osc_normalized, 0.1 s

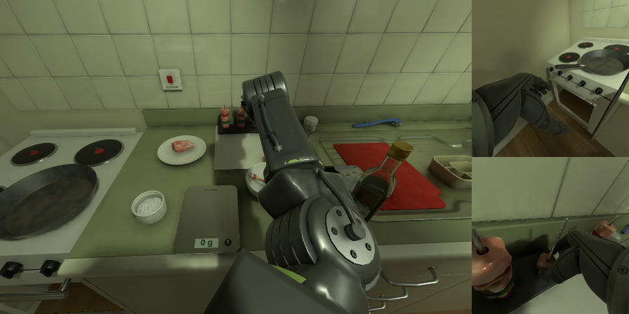R 434 -800 48, 39 -9 -91, -24 -97 0, 18, tips 13 17 105, 12 58 105, 5 38 53, -9 36 47, -18 35 43. L 459 294 211, 9 -46 -88, -98 -18 0, 72, tips 13 3 104, 18 -82 105, 4 -82 105, -11 -82 102, -23 -83 89. Base. Head -58 40. Camera 98 -72 497, 41 -65 -64, -85 -53 0

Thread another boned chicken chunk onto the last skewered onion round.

[-0.067, 0.024, 0.017, 0.000, 0.000, 0.000, 0.50, 0.000, 0.000, 0.000, -0.001, 0.011, 0.002, 0.000, 0.000, 0.000, 0.000, 0.000, 0.000, 0.000, 0.000, 0.000, 0.003, -0.002, -0.001, 0.000, 0.000, 0.000, -0.80, 0.000, 0.000, 0.000, 0.000, 0.000, 0.000, 0.000, 0.000, 0.000, 0.000, 0.000, 0.000, 0.000, 0.000, 0.000, 0.000, 0.000, 0.000, 0.000, 0.000]
